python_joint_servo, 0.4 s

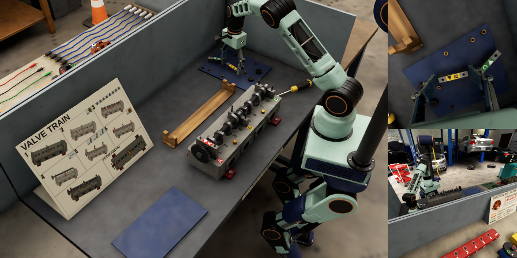R joints 17 49 -30 81 27 58 66, 500 -339 40, -1 1 -100, 87 -50 -1, 91. Torso joints 355. Base. Camera 159 1109 1140, 24 -65 -72, -94 -34 0
arm.servo_j([0.296, 0.855, -0.531, 1.414, 0.473, 1.012, 1.157])
arm.gripper.move(0.091)
torso.move(0.355)
base.move(0.000, 0.000, 0.000)

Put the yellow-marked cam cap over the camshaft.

arm.gripper.move(0.072)
